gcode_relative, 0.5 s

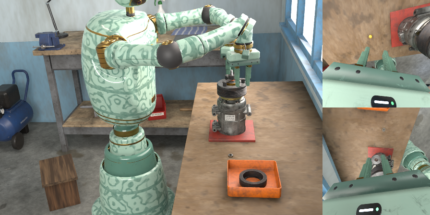R 576 -212 275, -1 -1 -100, -92 -40 1, 28. L 500 99 216, 0 0 -100, -30 -95 0, 38. Base. Camera 680 -1615 797, -27 88 -40, 96 26 -7

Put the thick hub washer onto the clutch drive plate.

T1 G91 G1 X-40.6 Y97.0 Z22.3 A0.5 B0.2 C15.1 S17.4
T2 G91 G1 X-2.4 Y31.0 Z-117.9
